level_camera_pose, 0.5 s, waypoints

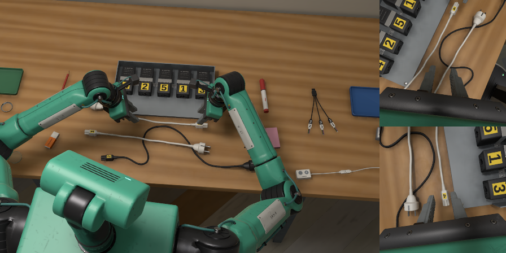R 48 1466 865, -39 92 3, 7 0 100, 32. L -169 1410 837, 42 90 9, 20 0 -98, 30. Camera 1539, 1 87 49, 100 -1 0
R512866466461592503507500600032 L458852459542590509520500402030

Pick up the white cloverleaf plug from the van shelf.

R511873467461592503507500600027 L458853459
